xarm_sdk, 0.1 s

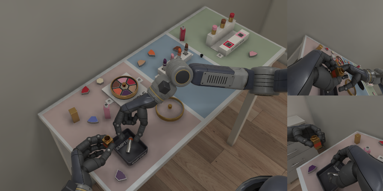R 470 113 839, -34 60 -72, 87 50 0, 27, tips 15 26 124, 24 68 126, 7 68 126, -10 40 66, -22 40 59. L 474 193 899, -4 -99 -13, -100 3 6, 16, tips 16 -31 124, 21 -62 125, 4 -63 125, -12 -57 122, -28 -59 109. Base. Camera 139 414 1581, 42 -47 -78, -74 -67 -1
right.set_servo_cartesian([470.3, 112.7, 838.8, 179.7, -43.6, 120.2])
right.set_gripper_position(242)
right.move_thumb(14.6, 25.9, 124.3)
right.move_index(24.1, 68.2, 125.7)
right.move_middle(6.5, 68.3, 125.6)
right.move_ring(-9.7, 40.0, 65.6)
right.move_little(-21.8, 39.7, 59.0)
left.set_servo_cartesian([474.2, 193.2, 898.7, 155.0, -81.9, -67.2])
left.set_gripper_position(143)
left.move_thumb(15.7, -31.0, 124.1)
left.move_index(21.2, -61.6, 124.9)
left.move_middle(4.2, -62.5, 125.3)
left.move_ring(-12.4, -57.5, 121.8)
left.move_little(-28.0, -59.0, 108.9)
base.move(0.0, 0.0, 0.0)

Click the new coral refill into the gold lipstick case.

right.set_servo_cartesian([473.6, 108.6, 878.0, 180.1, -42.5, 119.9])
right.set_gripper_position(244)
right.move_thumb(14.8, 26.0, 124.3)
right.move_index(24.1, 68.5, 125.3)
right.move_middle(6.6, 68.2, 125.6)
right.move_ring(-9.7, 39.7, 65.6)
right.move_little(-20.8, 38.6, 59.9)
left.set_servo_cartesian([474.0, 193.0, 898.7, 154.8, -81.9, -66.9])
left.set_gripper_position(13)
left.move_thumb(18.7, -57.0, 114.1)
left.move_index(19.9, -45.2, 118.4)
left.move_middle(4.7, -53.6, 121.8)
left.move_ring(-12.4, -56.9, 121.7)
left.move_little(-27.8, -58.3, 108.9)
base.move(0.0, -0.1, 0.0)
